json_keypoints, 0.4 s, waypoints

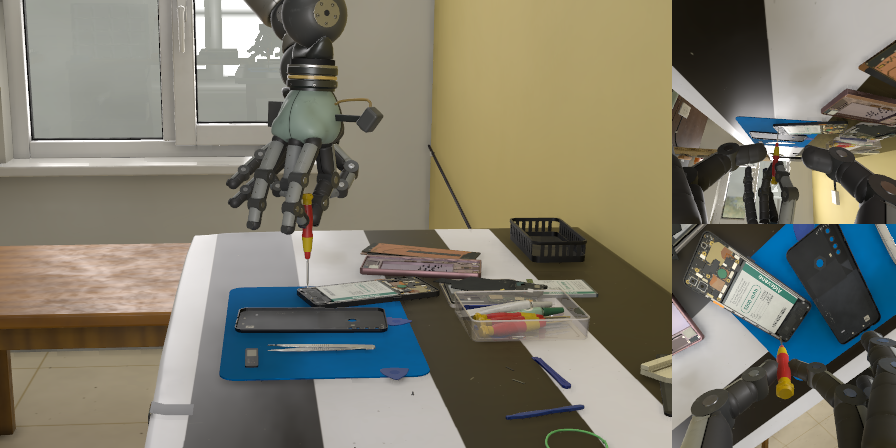R 340 93 801, -4 -9 -100, -56 -82 9, 5, tips 0 -13 144, 23 78 145, 0 10 146, -23 78 145. L 347 263 785, 0 -71 -70, 100 0 0, 29, tips 0 25 129, 23 -102 129, 0 -22 131, -23 -103 129. Base. Camera 307 -1061 1051, 6 97 -22, 100 -6 0
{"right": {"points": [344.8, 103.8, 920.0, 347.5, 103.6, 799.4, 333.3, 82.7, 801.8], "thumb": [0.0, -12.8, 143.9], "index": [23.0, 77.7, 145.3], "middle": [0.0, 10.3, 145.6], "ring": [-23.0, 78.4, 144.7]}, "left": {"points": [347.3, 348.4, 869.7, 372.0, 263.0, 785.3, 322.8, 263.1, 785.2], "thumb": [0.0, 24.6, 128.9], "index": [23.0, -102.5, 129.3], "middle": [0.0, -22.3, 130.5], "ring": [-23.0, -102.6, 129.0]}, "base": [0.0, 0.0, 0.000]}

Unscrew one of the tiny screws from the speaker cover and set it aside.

{"right": {"points": [333.7, 101.6, 917.3, 335.6, 100.2, 796.9, 342.4, 81.5, 798.9], "thumb": [0.0, 5.1, 134.2], "index": [23.0, 77.7, 144.5], "middle": [0.0, -19.5, 128.0], "ring": [-23.0, 78.1, 144.8]}, "left": {"points": [347.6, 348.3, 870.2, 372.3, 263.0, 785.7, 323.1, 263.1, 785.6], "thumb": [0.0, 25.2, 128.9], "index": [23.0, -102.1, 129.5], "middle": [0.0, -22.2, 130.5], "ring": [-23.0, -102.0, 129.6]}}
